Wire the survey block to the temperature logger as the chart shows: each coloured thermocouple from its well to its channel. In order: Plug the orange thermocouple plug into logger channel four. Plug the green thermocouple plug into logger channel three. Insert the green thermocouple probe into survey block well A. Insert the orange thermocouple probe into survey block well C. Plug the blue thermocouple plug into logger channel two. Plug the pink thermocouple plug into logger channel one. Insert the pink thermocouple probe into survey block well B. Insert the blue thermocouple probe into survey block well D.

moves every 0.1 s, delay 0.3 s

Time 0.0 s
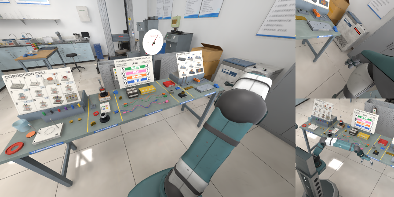C538 R644606378500600500575500566096t515488623i521606624m504606625e559545297 E480538

hold
R500499500
R500495500e500495500
R500490500e500489500
R500485500e500484500
R500481500e500481500
R500477500e500479500
R500474500e500478500
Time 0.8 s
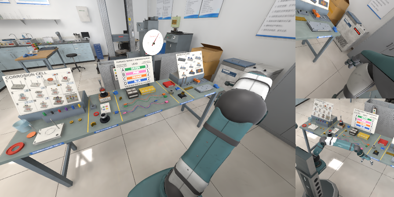C538 R644606378500600500575500566096t515488623i521606624m504606625e559544297 E480538

R500475500e500478500
R500476500e500478500
R500478500e500479500
R500480500e500479500
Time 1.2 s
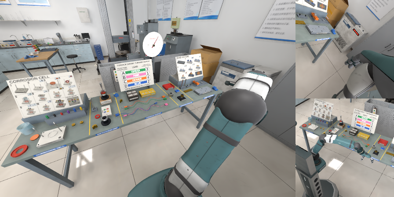C538 R644605378500600500575500566096t515488623i521606624m504606625e559544297 E480538

R500480500e500479500
R500479500e500479500
R500478500e500479500
R500479500e500479500
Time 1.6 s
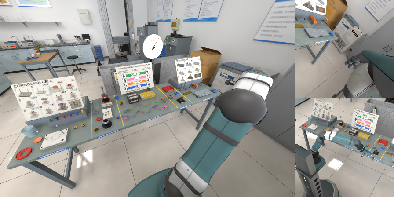C538 R644605378500600500575500566096t515488623i521606624m504606625e559544297 E480538

R500480500e500479500
R500479500e500479500
R500479500e500479500
R499479500e500479500
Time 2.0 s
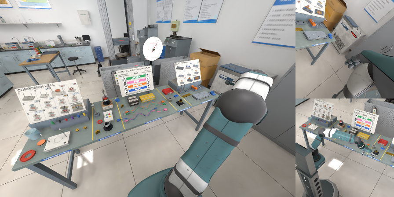C538 R644605378500600500575500566096t515488623i521606624m504606625e559544297 E480538

R499480500e500479500
R500479500e500480500
R500479500e500480500
R500481500e500480500
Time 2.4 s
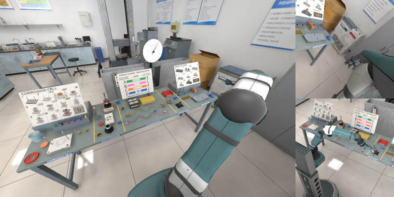C538 R644605378500600500575500566096t515488623i521606624m504606625e559544297 E480538

R500481500e500480500
R500480500e500480500
R500483500e500480500
R500488500e501481501
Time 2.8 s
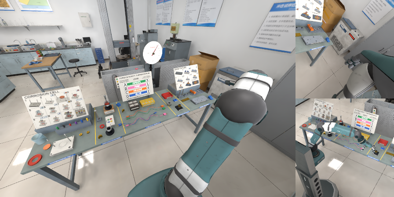C538 R644605378500600500575500566096t515488623i521606624m504606625e559544297 E480538

R500493500e501489500
hold
hold
B502500500
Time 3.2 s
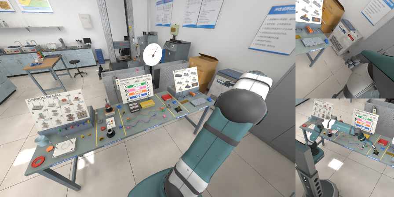C538 R644607378500600500575500566096t515488623i521606624m504606625e559545297 E480538

B509500500
B521500500
B533500500
B544500500
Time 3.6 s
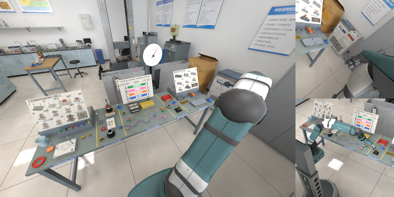C538 R644606378500600500575500566096t515488623i521606624m504606625e559545298 E480538

B552500500
B559500500
B564500500
B565500500
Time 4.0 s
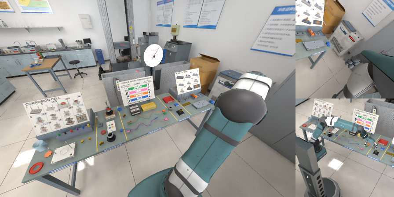C538 R644606378500600500575500566096t515488623i521606624m504606625e558545300 E480538

B564500500
B560500500
B553500500
B544500500
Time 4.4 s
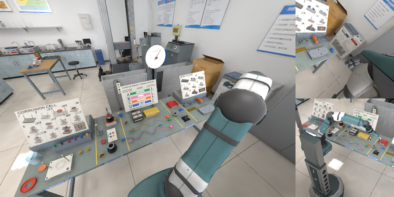C538 R644606378500600500575500566096t515488623i521606624m504606625e558545300 E480538

B535500500
B523500500
B511500500
B502500497
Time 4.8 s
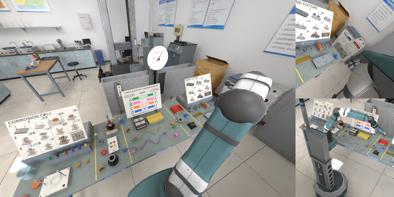C538 R644606377500600500575500566096t515488623i521606624m504606625e559545298 E480538

B500500492
B500500484
B501500477
R500500500 B501500470
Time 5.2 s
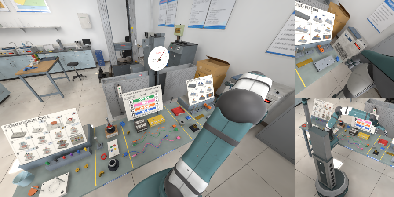C538 R644606378500600500575500566096t515488623i521606624m504606625e559545297 E480538

B502500464
B502500457
R500500501 B502500451
R501500500 B502500445
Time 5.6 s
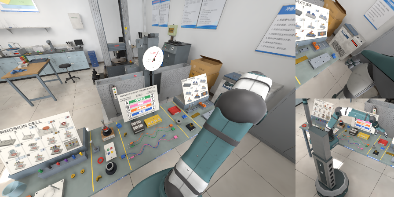C538 R644606377500600500575500566096t515488623i521606624m504606625e560545297 E480538

B503500440
B504500435
R500500500 B504500431
B503500427
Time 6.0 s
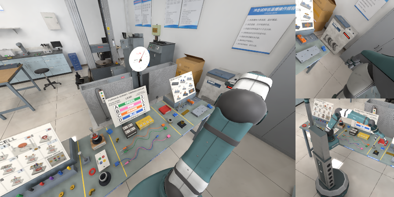C538 R644606377500600500575500566096t515488623i521606624m504606625e560546297 E480538

B503500423
B504500420
R500500500 B504500418
B504500417
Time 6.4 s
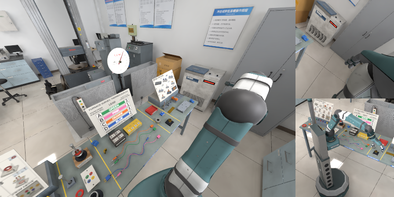C538 R645606377500600500575500566096t515488623i521606624m504606625e560546296 E480538

B504500416
B504500416
B504500415
B505500416
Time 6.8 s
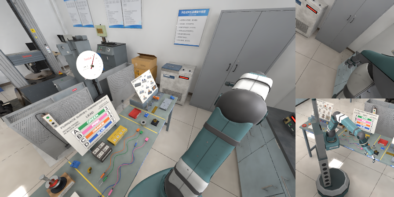C538 R645606377500600500575500566096t515488623i521606624m504606625e560546296 E480538

B505500417
B504500419
B503500421
B504500425
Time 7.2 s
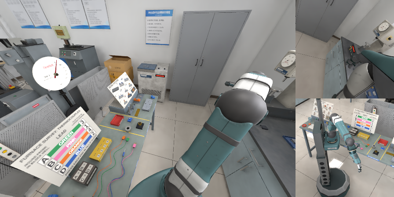C538 R645606377500600500575500566096t515488623i521606624m504606625e560546297 E480538

B504500429
B503500433
B503500438
B503500443
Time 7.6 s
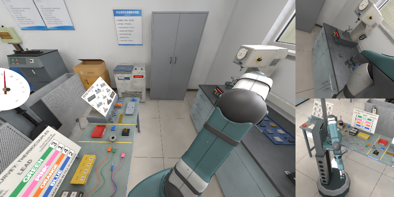C538 R645606377500600500575500566096t515488623i521606624m504606625e560546297 E480538

R499500500 B503500449
B502500455
R500500500 B502500461
R500500500 B502500468
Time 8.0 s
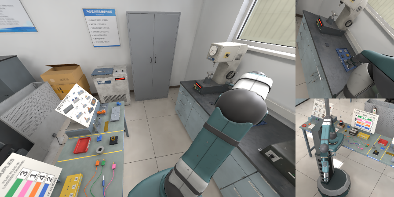C538 R645606377500600500575500566096t515488623i521606624m504606625e560545297 E480538

B502500475
B501500481
B500500488
R500499500
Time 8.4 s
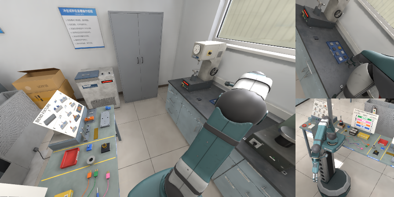C538 R644606378500600500575500566096t515488623i521606624m504606625e559545297 E480538

hold
hold
hold
hold
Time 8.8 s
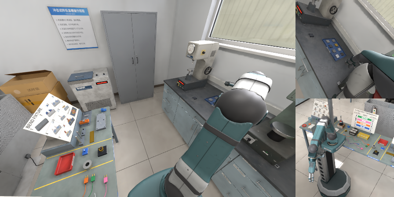C538 R644606378500600500575500566096t515488623i521606624m504606625e559545297 E480538

E502500
E514503
E538508
E569514
